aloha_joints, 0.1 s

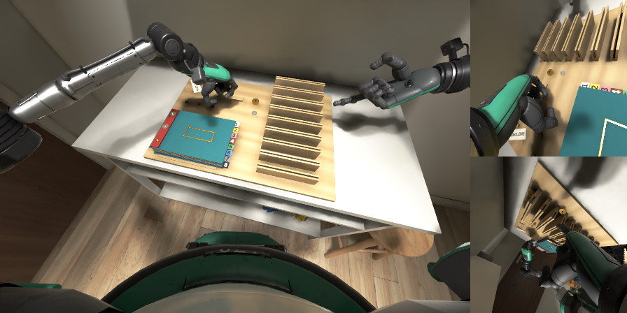R joints 25 65 -10 90 -48 79 -76, 499 -279 199, 19 95 26, 3 26 -97, 56, tips 17 21 106, 27 143 97, 6 40 64, -10 38 59, -21 38 54. L joints 74 41 -69 96 75 -59 -5, 545 59 69, -1 0 -100, -56 83 1, 16, tips 17 -25 106, 17 -69 107, 6 -43 75, -10 -40 66, -21 -39 59. Torso joints 233. Base. Head 1 52. Camera 131 2 446, 49 1 -87, 2 -100 0
[1.283, 0.708, -1.211, 1.675, 1.318, -1.037, -0.090, 0.16, 0.017, -0.025, 0.106, 0.017, -0.069, 0.107, 0.006, -0.043, 0.075, -0.010, -0.040, 0.066, -0.021, -0.039, 0.059, 0.438, 1.131, -0.174, 1.567, -0.846, 1.387, -1.322, 0.58, 0.017, 0.021, 0.106, 0.027, 0.143, 0.097, 0.006, 0.040, 0.064, -0.010, 0.038, 0.059, -0.021, 0.038, 0.054, 0.233, 0.000, 0.000, 0.000, 0.024, 0.915]

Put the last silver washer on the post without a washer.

[1.279, 0.577, -1.257, 1.636, 1.137, -1.019, 0.129, 0.17, 0.017, -0.025, 0.106, 0.017, -0.069, 0.107, 0.006, -0.043, 0.074, -0.011, -0.040, 0.066, -0.021, -0.040, 0.059, 0.438, 1.130, -0.174, 1.566, -0.846, 1.388, -1.323, 0.58, 0.017, 0.021, 0.106, 0.027, 0.143, 0.097, 0.005, 0.040, 0.065, -0.010, 0.038, 0.060, -0.020, 0.037, 0.054, 0.233, 0.000, 0.000, 0.001, 0.025, 0.914]
